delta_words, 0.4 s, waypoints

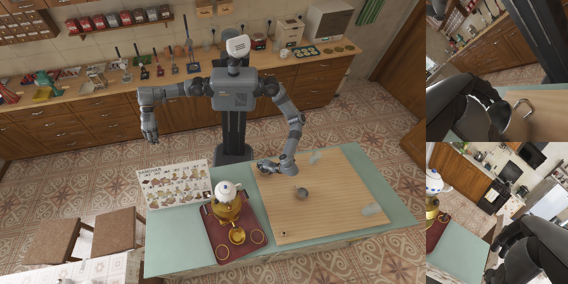R -346 753 605, 1 98 -18, 7 -18 -98, 28, tips 17 25 123, 26 69 125, 6 69 124, -13 40 66. L 256 1177 638, -18 98 11, 81 21 -55, 64, tips 17 -3 124, 27 -83 125, 6 -85 125, -13 -40 67. Base. Camera 1238, -6 80 60, 100 8 0

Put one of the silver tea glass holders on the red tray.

R right 0 close 1t500500500i500499500m500500500r500500499 L up 23 close 10t500491500i500505499m500506499r500500498 B500500500
